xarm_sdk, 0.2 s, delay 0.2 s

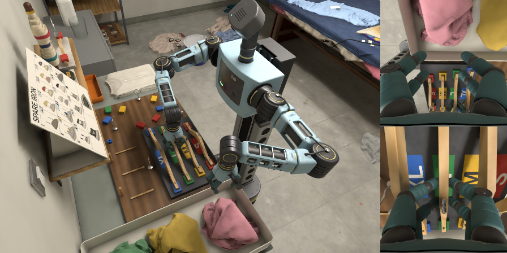R 422 48 105, 0 0 -100, -100 0 0, 9, tips 19 -12 130, 19 13 130, -19 12 130, -19 -12 130. L 359 380 230, 0 0 -100, 100 0 0, 54, tips 18 35 131, 19 -35 131, -19 -34 131, -19 35 131. Base. Camera 688 751 1091, -30 -59 -75, -90 43 2
right.set_servo_cartesian([422.0, 47.6, 104.5, 179.7, -0.1, -90.0])
right.set_gripper_position(65)
right.move_thumb(19.0, -12.0, 130.2)
right.move_index(18.6, 12.7, 130.2)
right.move_middle(-18.6, 12.4, 130.3)
right.move_ring(-18.6, -12.3, 130.1)
left.set_servo_cartesian([359.1, 379.7, 229.7, -179.8, 0.1, 89.7])
left.set_gripper_position(412)
left.move_thumb(18.4, 35.3, 131.1)
left.move_index(18.6, -35.0, 130.8)
left.move_middle(-18.6, -34.4, 130.8)
left.move_ring(-18.6, 35.0, 131.0)
base.move(0.0, 0.0, 0.0)

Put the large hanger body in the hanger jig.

right.set_servo_cartesian([422.0, 47.6, 104.8, 179.8, -0.1, -90.0])
right.set_gripper_position(346)
right.move_thumb(19.0, -33.7, 130.3)
right.move_index(18.6, 33.8, 130.4)
right.move_middle(-18.6, 33.5, 130.5)
right.move_ring(-18.6, -33.4, 130.4)
left.set_servo_cartesian([359.1, 379.9, 229.7, -179.8, 0.0, 89.7])
left.set_gripper_position(415)
left.move_index(18.6, -35.7, 130.9)
left.move_middle(-18.6, -34.7, 130.8)
left.move_ring(-18.6, 34.8, 130.4)
base.move(0.0, -0.1, 0.0)
